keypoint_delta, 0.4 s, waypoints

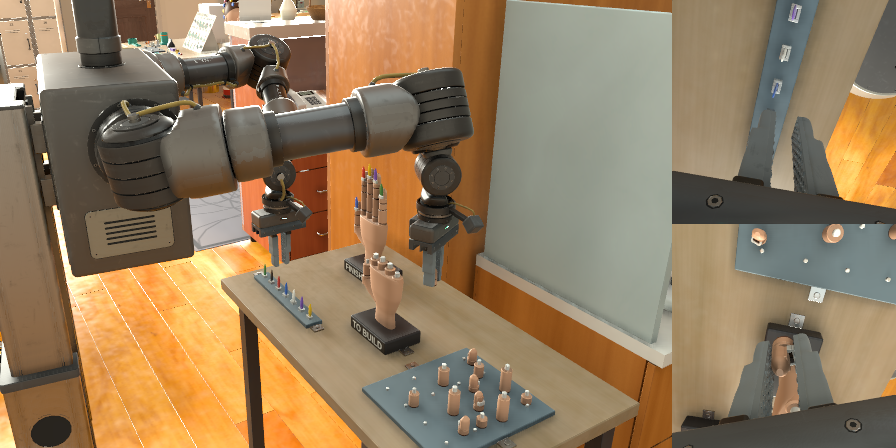R 177 571 1098, 1 100 0, -56 1 -83, 17. L -129 643 1328, 0 100 0, -85 -1 -53, 15. Base. Camera 749, 0 39 92, 100 1 0

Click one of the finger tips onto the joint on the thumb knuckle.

R407460614495501481504501518 L500500500 B500500500
